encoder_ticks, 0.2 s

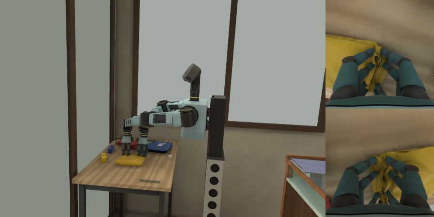R joints 84 29 -107 106 80 -64 -10, 405 -39 819, 1 14 -99, 1 99 14, 18, tips 18 -14 131, 19 20 132, -19 29 130, -19 -12 131. L joints 81 -13 -108 38 -86 80 -23, 526 -30 818, -4 14 -99, 25 -96 -14, 9, tips 19 8 131, 19 -17 132, -19 -20 131, -19 14 132. Torso joints 684. Base. Camera -53 1647 1450, 19 -97 -16, -98 -19 4
3001,2382,827,3254,2955,1320,1930,18,18,-14,131,19,20,132,-19,29,130,-19,-12,131,2970,1904,817,2481,1069,2963,1783,9,19,8,131,19,-17,132,-19,-20,131,-19,14,132,684,0,0,2048

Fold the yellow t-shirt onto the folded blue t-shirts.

2995,2384,829,3254,2951,1333,1929,7,18,-9,131,19,13,131,-19,31,131,-19,-7,131,2966,1899,812,2472,1068,2970,1779,0,19,3,131,19,-10,131,-19,-17,131,-19,8,131,683,0,0,2048
